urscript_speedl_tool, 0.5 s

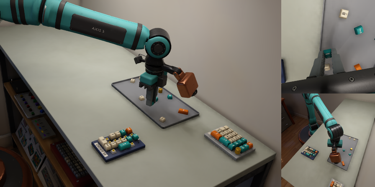R 88 606 981, 0 100 0, 56 0 83, 17. Camera 658, 4 51 86, 100 -8 0

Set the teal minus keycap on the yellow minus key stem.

speedl(in_tool([-0.069, -0.155, -0.023, 0.01, 0.00, 1.51]), a=5)
rq_move(255)
